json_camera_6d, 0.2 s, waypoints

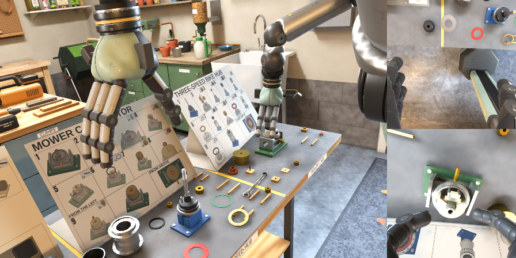R 273 -13 1096, 7 91 42, -38 41 -83, 52, tips 0 -36 131, 23 102 129, 0 34 133, -23 102 130. L -81 6 464, 11 92 38, 68 -35 65, 126, tips 0 76 145, 23 -74 147, 0 -74 147, -23 -74 147. Base. Camera 535, -11 -92 -39
{"right": {"position": [0.273, -0.013, 1.096], "rotation": [0.921, 0.106, -0.376, -0.385, 0.409, -0.827], "gripper": 0.052, "thumb": [0.000, -0.036, 0.131], "index": [0.023, 0.102, 0.129], "middle": [0.000, 0.034, 0.133], "ring": [-0.023, 0.102, 0.130]}, "left": {"position": [-0.081, 0.006, 0.464], "rotation": [-0.726, -0.185, 0.662, 0.679, -0.347, 0.647], "gripper": 0.126, "thumb": [0.000, 0.076, 0.145], "index": [0.023, -0.074, 0.147], "middle": [0.000, -0.074, 0.147], "ring": [-0.023, -0.074, 0.147]}, "base": [0.000, 0.000, 0.000]}

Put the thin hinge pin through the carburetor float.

{"right": {"position": [0.273, -0.014, 1.095], "rotation": [0.921, 0.105, -0.376, -0.384, 0.409, -0.828], "gripper": 0.048, "thumb": [0.000, -0.033, 0.129], "index": [0.023, 0.102, 0.129], "middle": [0.000, 0.031, 0.131], "ring": [-0.023, 0.102, 0.130]}, "left": {"position": [-0.080, 0.005, 0.464], "rotation": [-0.726, -0.185, 0.662, 0.679, -0.347, 0.647], "gripper": 0.126, "thumb": [0.000, 0.076, 0.145], "index": [0.023, -0.074, 0.147], "middle": [0.000, -0.074, 0.147], "ring": [-0.023, -0.074, 0.147]}, "base": [0.000, 0.000, 0.000]}
